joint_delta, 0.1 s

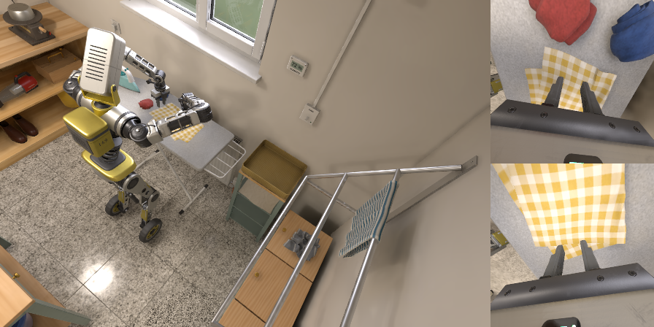R joints 109 33 -127 103 -76 63 -24, 427 -155 949, -5 0 -100, 99 -10 -5, 31. L joints 110 17 -129 91 -66 60 144, 452 83 949, -5 0 -100, 99 -11 -5, 34. Torso joints 462. Base. Camera -449 -926 2195, 56 20 -80, 55 -82 18

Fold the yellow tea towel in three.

R493519514586439494603500 L523526478584462464539497 T501 B500500500
